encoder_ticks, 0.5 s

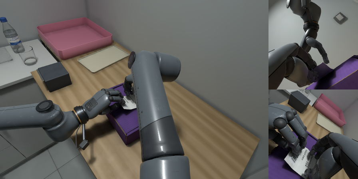R joints 47 36 -46 93 75 -68 -29, 581 -29 118, -2 -4 -100, 19 98 -4, 35, tips 16 21 123, 26 73 124, 6 72 124, -15 73 121. L joints -7 13 -42 114 101 36 -102, 527 -13 110, 84 -9 -53, -53 7 -85, 0, tips 17 -41 122, 24 -53 124, 6 -54 124, -13 -49 121. Torso joints 728. Base. Camera 278 -290 551, 54 46 -70, 70 -71 8
2579,2460,1520,3102,2906,1276,1714,35,16,21,123,26,73,124,6,72,124,-15,73,121,1967,2193,1566,3345,3198,2460,891,0,17,-41,122,24,-53,124,6,-54,124,-13,-49,121,728,0,0,2048

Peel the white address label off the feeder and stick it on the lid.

2566,2426,1496,3054,2883,1314,1690,35,16,21,124,26,73,124,6,73,124,-15,74,121,1969,2191,1566,3338,3192,2460,899,0,18,-49,119,24,-48,122,6,-52,123,-13,-49,121,728,0,0,2048
